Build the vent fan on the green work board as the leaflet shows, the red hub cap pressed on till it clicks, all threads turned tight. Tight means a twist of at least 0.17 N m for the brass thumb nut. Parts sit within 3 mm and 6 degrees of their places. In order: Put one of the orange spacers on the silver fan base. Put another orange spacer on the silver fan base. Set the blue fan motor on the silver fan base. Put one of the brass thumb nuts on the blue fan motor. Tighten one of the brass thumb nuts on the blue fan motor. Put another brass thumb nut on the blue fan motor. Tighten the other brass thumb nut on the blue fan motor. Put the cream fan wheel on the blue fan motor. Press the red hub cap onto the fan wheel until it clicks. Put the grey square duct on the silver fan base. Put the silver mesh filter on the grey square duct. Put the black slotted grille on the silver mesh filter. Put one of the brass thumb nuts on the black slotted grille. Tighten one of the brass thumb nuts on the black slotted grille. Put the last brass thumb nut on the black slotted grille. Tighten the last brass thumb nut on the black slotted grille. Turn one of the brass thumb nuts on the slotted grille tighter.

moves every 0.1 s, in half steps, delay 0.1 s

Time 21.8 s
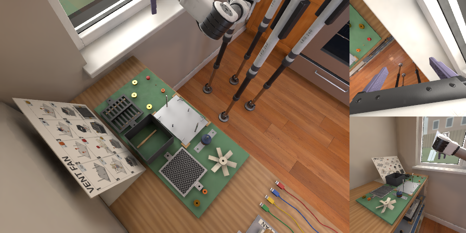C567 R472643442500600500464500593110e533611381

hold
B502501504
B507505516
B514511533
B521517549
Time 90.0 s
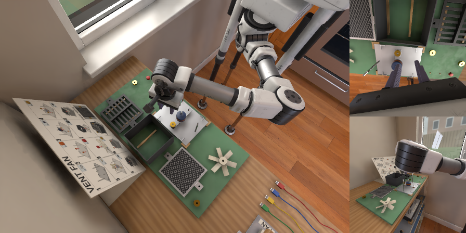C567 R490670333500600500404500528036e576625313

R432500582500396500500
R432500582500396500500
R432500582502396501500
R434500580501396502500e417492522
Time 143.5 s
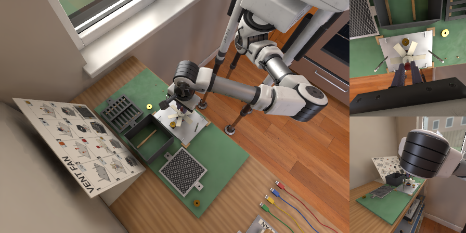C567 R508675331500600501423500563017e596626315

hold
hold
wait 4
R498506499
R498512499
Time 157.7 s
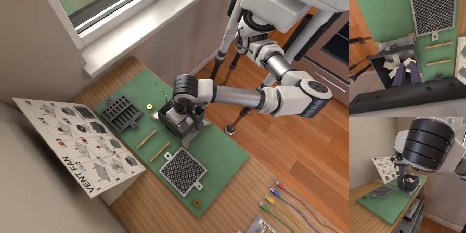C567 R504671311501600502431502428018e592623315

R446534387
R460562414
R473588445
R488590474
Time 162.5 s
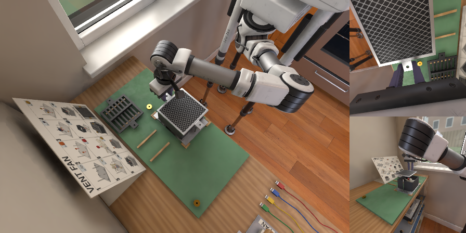C567 R493666344500600501430501428024e578615317

R499524511e490536486
R500516500
hold
hold
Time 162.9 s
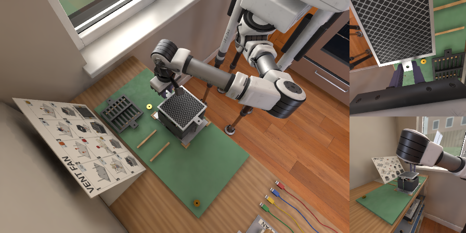C567 R492670346500600501430501428024e577620315

hold
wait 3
R499506498
R499510496499498498500
R499514498
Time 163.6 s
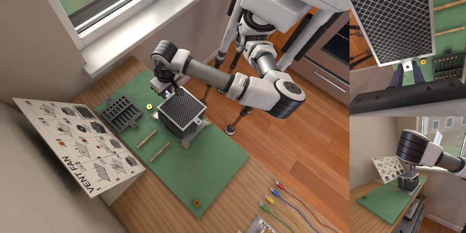C567 R492671346501600501430502428024e576620315

R498514499
hold
R500504500
hold
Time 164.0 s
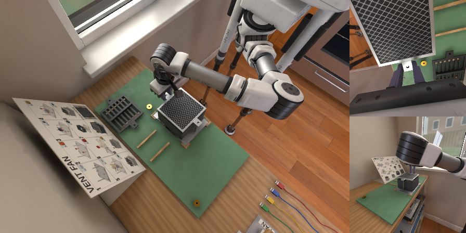C567 R492673346501600501431502428024e576621315

hold
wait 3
R500508500
R500514500
R500518500
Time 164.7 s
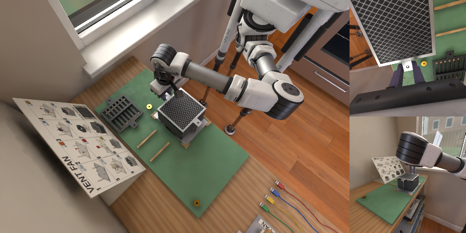C567 R492675346501600501431502428024e576622315

R500514500
R500508500
hold
R500502500500500500500
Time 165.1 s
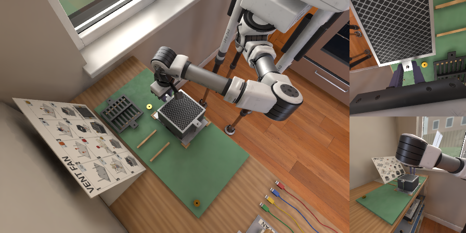C567 R492676346501600501431501428024e576622314

hold
hold
R500502500500500500510
hold
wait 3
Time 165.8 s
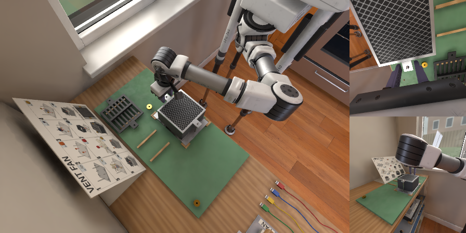C567 R492677346501600501431501428034e576623314

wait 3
R500488500
R498474499500498500500
R489450497500490500500
R474438497500476500492
R440462493500446500500
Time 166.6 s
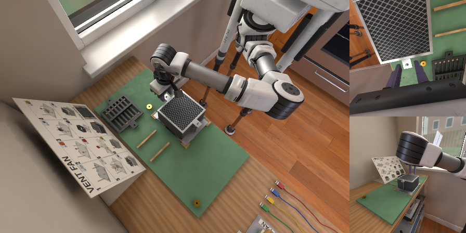C567 R491670345500600501434501425034e574618316

R406500486498418501500e418492512
R388534481498402501500e400518508
R384548482499398502500e400522513
R386554481497396503500e402514522
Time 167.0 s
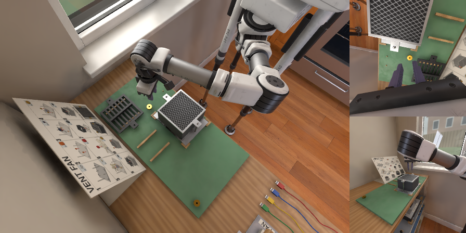C567 R473670342501600501484501401026e556619318

R387556483497398503500
R391554482497402503500
R399552484497410503500
R423546487497432503500
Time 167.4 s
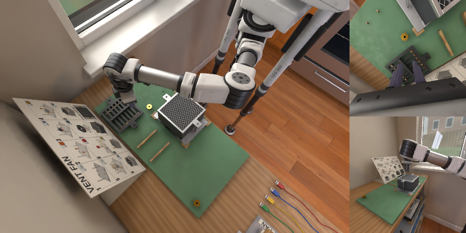C567 R451681339500600499551499414026e537622325

R454544493499458502500
R480536495499480502500
R493528498
R498516501
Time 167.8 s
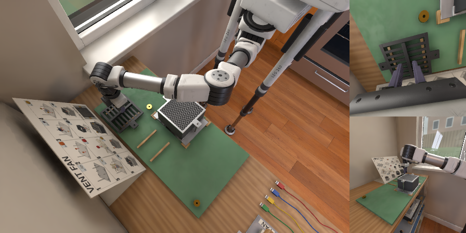C567 R442688337499600498572499430026e532625327

hold
hold
hold
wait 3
R499510496504500499500
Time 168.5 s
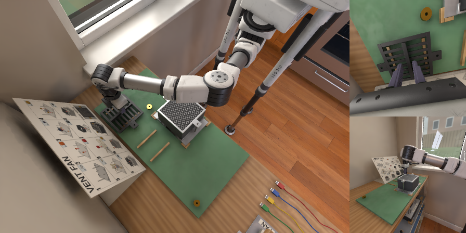C567 R442690338499600498572499430026e532626327

R500520492505500496500
R500530492505500496500
R499528498
R500518500
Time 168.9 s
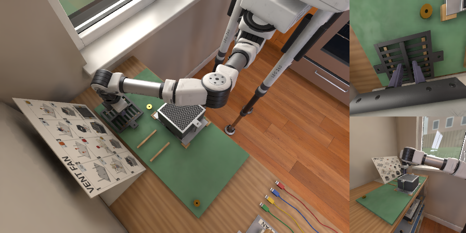C567 R442695337501600501572500430026e531629327

hold
hold
R500500500500500500474
hold
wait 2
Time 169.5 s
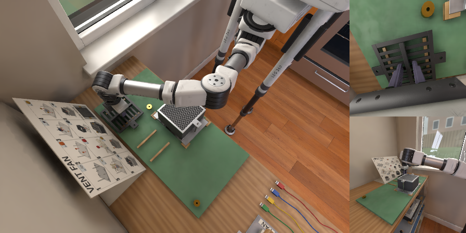C567 R442696337501600501572500430021e531629327

hold
hold
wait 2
R500486500
R500468500
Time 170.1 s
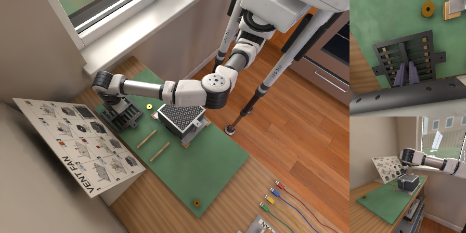C567 R442696337501600501572500430009e531629327

R500438500
R506414498
R529396498
R559396495
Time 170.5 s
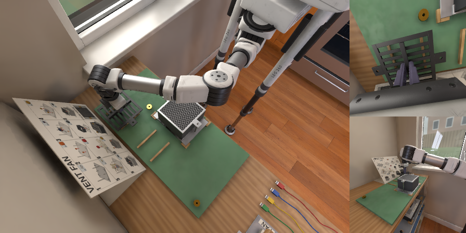C567 R443682336500600500572500430009e533622327

R596424493e590462467
R622458489e613492452
R636480487e626504453
R638484487e632494467
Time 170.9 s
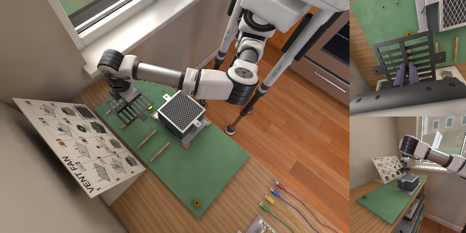C567 R462669335500600500572500430009e554617320

R640484488
R638484489
R634486488503500497500
R626488488
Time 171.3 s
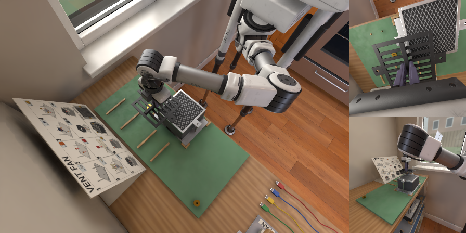C567 R490665332500600500572500430009e581615317

R600500492
R567512495
R533522499
R512524499
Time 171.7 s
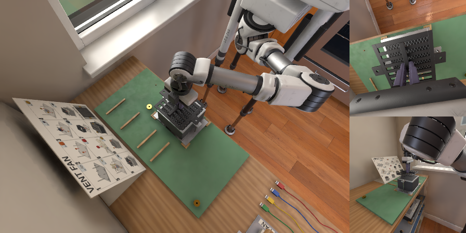C567 R507666331501600502572500430009e596616318

R502516499
hold
hold
hold
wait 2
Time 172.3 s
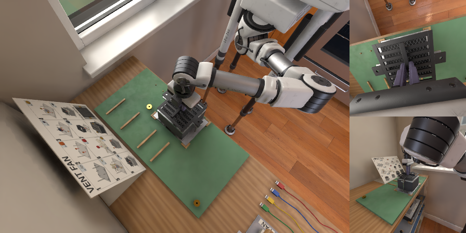C567 R508668331501600502572500430009e596617318

hold
R500504500500498500500
R498510501
R498514501500498500500
R500514500
hold
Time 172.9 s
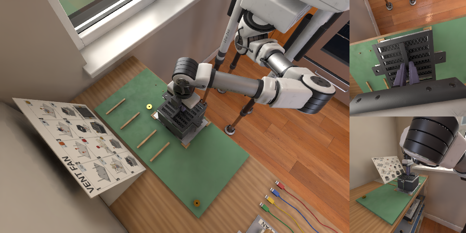C567 R508670331501600502572500431009e596618318

hold
hold
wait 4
R500506500
R500512500
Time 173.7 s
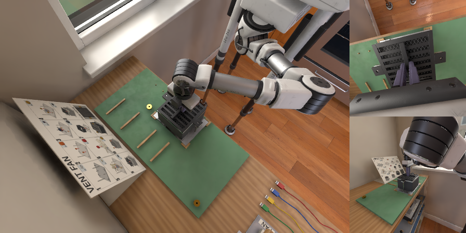C567 R508671331501600502572500431009e596618318

hold
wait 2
R500502500500500500510
hold
hold
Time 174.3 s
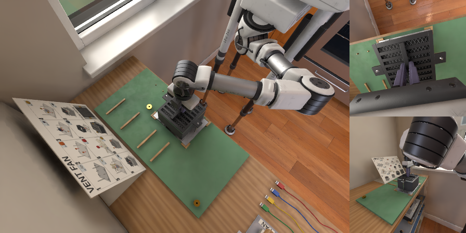C567 R508673331501600501572500431009e596619318

hold
R500500500
hold
hold
hold
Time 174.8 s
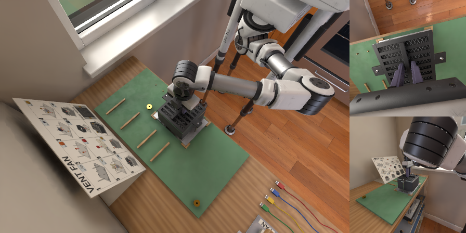C567 R508673331501600502572500431019e596619317

R499486498
R500472494
R505454474500506500500
R509450447500512500517
R515476410500522500500
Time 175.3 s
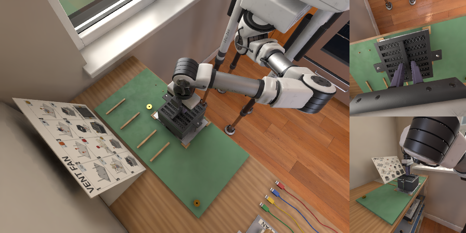C567 R508666327501600501571500429019e597617318

R520508384501528502500
R522532369501530502500
R523536366498530501500
R522536369498532501500
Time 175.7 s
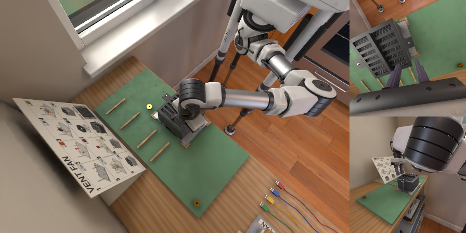C567 R512668304500600502556502417036e600624316

R522536369498532501500
R521536367498532501500
R523536366498532501500
R521536367498532501500
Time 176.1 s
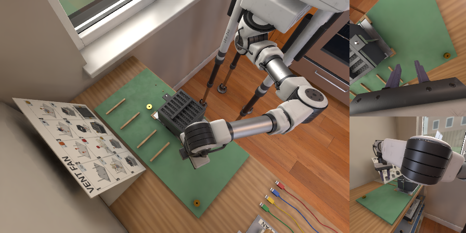C567 R517675278500600502537501407036e596631314

R522536369496532501500
R519540373496530501500
R518542384496526501500
R510554422498518501500
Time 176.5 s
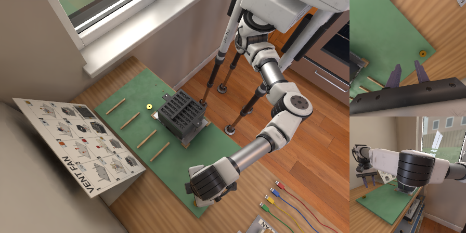C567 R521682252500600501516501401036e585636312

R504558463
R502550491
R499534498
R500518500
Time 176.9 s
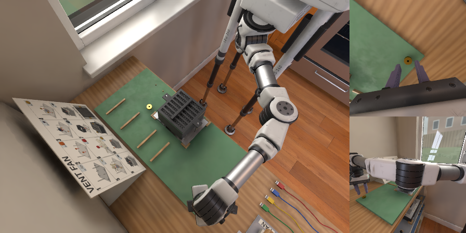C567 R522692245500600501511501401036e583641311

hold
hold
hold
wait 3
R500508500
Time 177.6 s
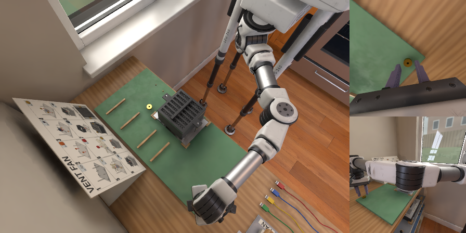C567 R522694245500600500511500401036e584641311

R500518500
R500526500
R500524500
R500514500
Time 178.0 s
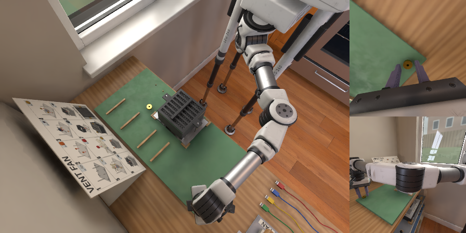C567 R522698245500600500511500401036e584643311

hold
hold
R500500500500500500464
hold
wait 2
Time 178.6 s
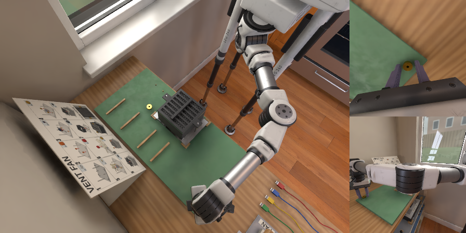C567 R522698245500600500511500401024e584643311

hold
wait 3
R500486500
R501470504500498500500
R501444516500484500500
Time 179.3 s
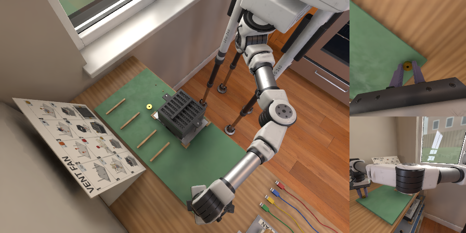C567 R522696245500600500511500401024e584642311

R500426535500464500500
R500424563500434500500
R503438587500408500500
R503452601500394500500e565474514
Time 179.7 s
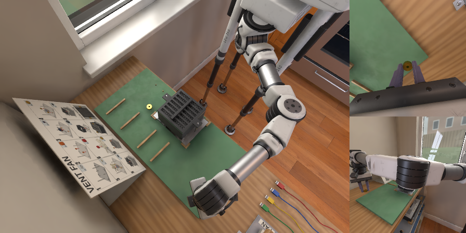C567 R522683254500600500542500409024e593634313

R501458604502392499500
R502460606502392499500
R502460606502392499500
R502460606502390499500
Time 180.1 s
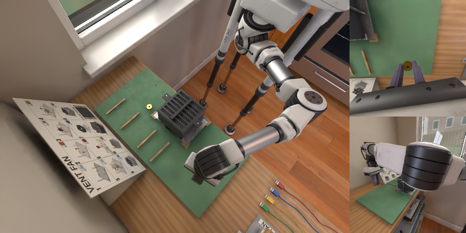C567 R523674277500600499596499471024e603628316

R501460604502390501500
R501460604502390501500
R501460604501392502500
R501460604502392499500e521454527
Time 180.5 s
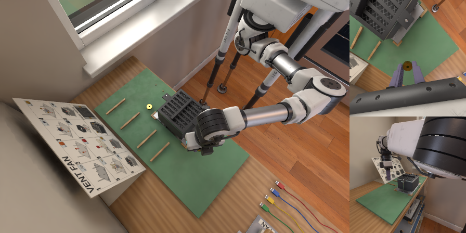C567 R523667296500600499593500536024e610617322

R500464600502396499500e514468521
R501480581502416501500e511474517
R500496558502440501500e509476516
R498512530502468501500
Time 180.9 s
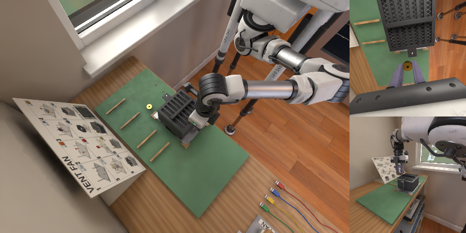C567 R524661313500600499553501585024e613611326

R499520511
hold
R500506500500500500500
hold
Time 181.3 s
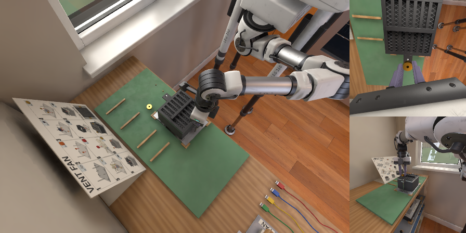C567 R524664316500600500545500589024e613611326

hold
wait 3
R502512499
R502524499
R502530499
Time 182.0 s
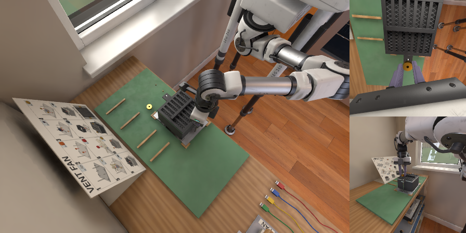C567 R524666316500600500545500589024e613612326

R500526500
R500522500
R500518500
R500510500
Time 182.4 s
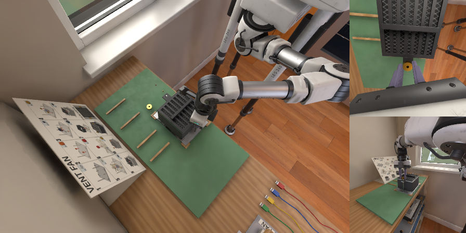C567 R524671316500600500545500589024e613614325

R499504498
hold
hold
R499504498500546500500
R499504498498592501500
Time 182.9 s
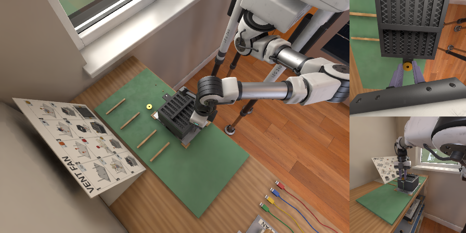C567 R524671316500600500553500585024e613615325

R499504498498620501500
R499504498498622501500e498552480
R499504498500622500500
R499504498500622500500
